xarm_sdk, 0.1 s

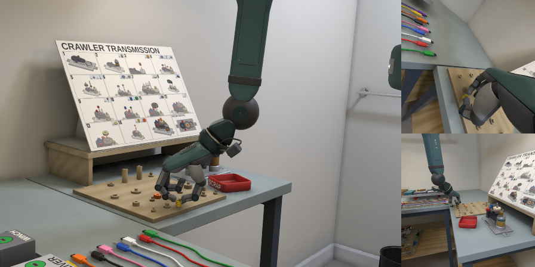R 541 162 19, 5 -2 -100, 94 34 4, 2, tips 18 33 106, 18 58 108, 6 44 72. Base. Camera 125 1036 336, 39 -91 -17, -92 -40 5
arm.set_servo_cartesian([541.3, 162.2, 18.6, 177.9, 2.3, 110.0])
arm.set_gripper_position(21)
arm.move_thumb(17.8, 33.5, 106.1)
arm.move_index(18.4, 57.9, 107.7)
arm.move_middle(6.5, 43.7, 71.7)
base.move(0.0, 0.0, 0.0)

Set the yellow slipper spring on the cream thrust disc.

arm.set_servo_cartesian([541.3, 162.3, 32.4, 177.8, 2.4, 109.9])
arm.set_gripper_position(0)
arm.move_thumb(17.8, 37.5, 104.1)
arm.move_index(19.4, 53.9, 106.6)
arm.move_middle(6.5, 43.7, 68.7)
